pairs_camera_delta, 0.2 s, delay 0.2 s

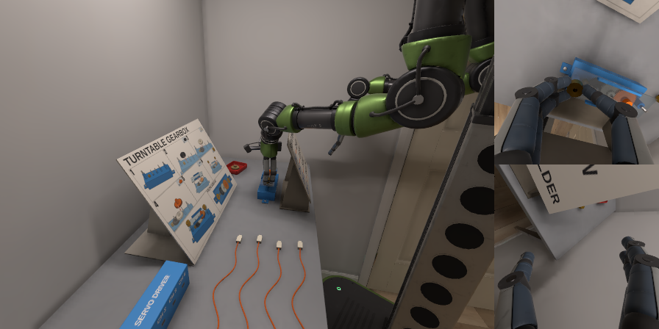R 308 -110 955, -64 52 56, -62 -78 1, 126, tips 0 -75 146, 12 74 147, -12 74 147. L 71 47 805, -1 92 38, -8 -38 92, 14, tips 0 16 145, 12 -16 146, -12 -15 146. Base. Camera 443, 1 -92 -39

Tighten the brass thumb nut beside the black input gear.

R: position x=+0 y=+0 z=+0 thumb thumb_x=+0 thumb_y=+0 thumb_z=+0 | L: position x=+2 y=+0 z=-1 rotation rx=-0.1 ry=+45.8 rz=+19.2 grip=-14 thumb thumb_x=+0 thumb_y=-13 thumb_z=-6 index index_x=+0 index_y=+11 index_z=-4 middle middle_x=+0 middle_y=+11 middle_z=-3 | base forward=+0 left=+0 turn_left=+0.0
